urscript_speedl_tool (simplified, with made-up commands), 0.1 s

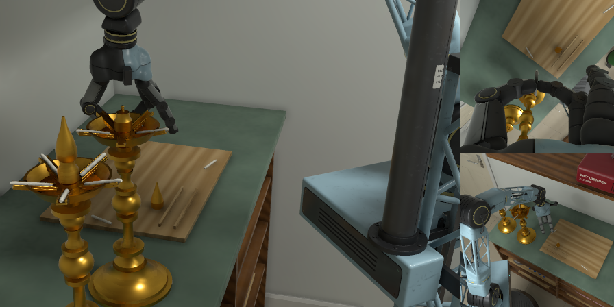R -207 494 1174, -7 99 15, 93 1 36, 0, tips 0 -14 158, 30 100 174, 0 8 160, -30 100 174. Base. Camera 756, 1 43 90, 100 -3 0

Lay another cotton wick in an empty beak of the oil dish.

speedl(in_tool([-0.094, -0.083, -0.199, 0.10, 0.10, -0.46]), a=5)
rq_move(255)
set_thumb([0.000, 0.000, 0.000])
set_index([0.000, 0.000, 0.000])
set_middle([0.000, 0.000, 0.000])
set_ring([0.000, 0.000, 0.000])
set_base([0.000, 0.000, 0.00])
